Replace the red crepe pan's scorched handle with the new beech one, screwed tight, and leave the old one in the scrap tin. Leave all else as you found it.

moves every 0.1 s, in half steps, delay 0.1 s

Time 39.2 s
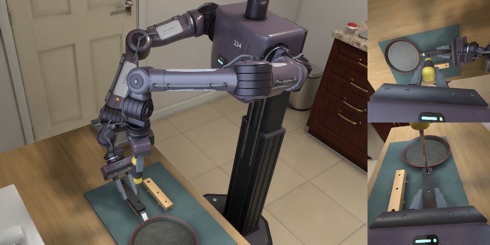C537 R473749475543568441419501441029e471655576 L480704465500600500456500590029e552614455

L504502501500386500500e493502504
L504502501500386500500e493502504
L504502501500384500500e493502504
L504502501500384500500e493506502
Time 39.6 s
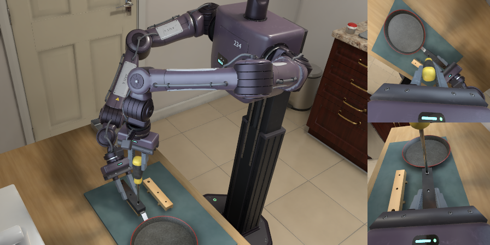C537 R473749475543568441419501441029e471655576 L481704465500600500403500524029e552614455

L504502501500386500500e493506502
L504502501502386500500e493506502
L504502501502384500500e493502504
L503502503500386500500e493506502
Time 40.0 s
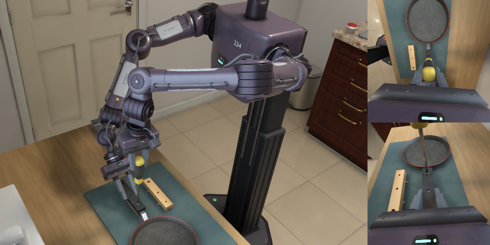C537 R473749475543568441419501441029e471655576 L481704465500600500419500441029e553614455

L503502505500386500500e493502504
L503502503500386500500
L503502503500386500500e493506502
L503502503502384500500
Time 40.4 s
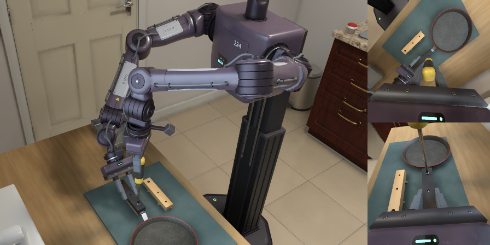C537 R473749475543568441419501441029e471655576 L481704465500600500493500400029e553615455

L501500502500392500500e494516499
L501494502500434500500
L501486502500486500500e496486509
L501486502500544500500e494470517
